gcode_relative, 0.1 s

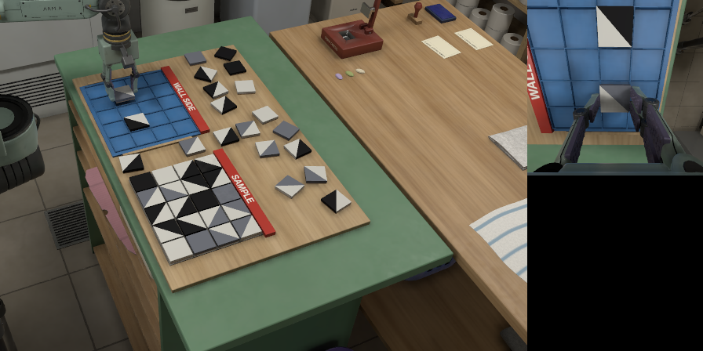R 540 289 53, 0 0 -100, -100 0 0, 47. Base. Camera 192 -1008 1081, 37 61 -70, 89 -45 8

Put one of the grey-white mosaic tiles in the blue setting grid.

G91 G1 X0.0 Y-0.4 Z-3.1 A0.0 B0.0 C0.0 S41.8
